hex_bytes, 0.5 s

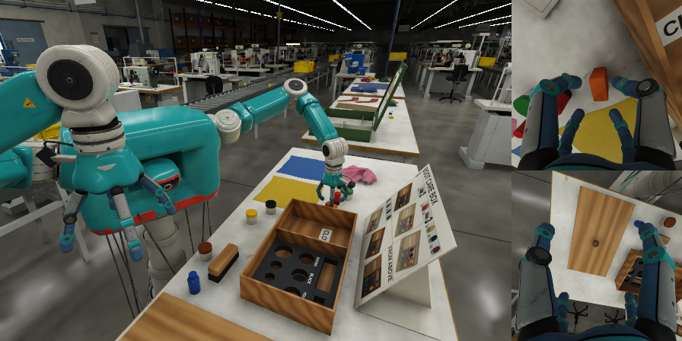R -202 246 324, 0 100 0, 81 0 59, 126, tips 0 -73 123, 72 0 123, 0 72 123, -72 0 123. L 293 541 874, 9 99 7, -27 9 -96, 55, tips 0 34 123, 34 0 123, 0 -34 123, -34 0 123. Base. Camera 616, 0 43 90, 100 1 0

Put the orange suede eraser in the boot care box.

8008008008008008000008008008008008008008008008008008008007F780C88E84381F64E8FE800800800800800800800800800800800800800800800
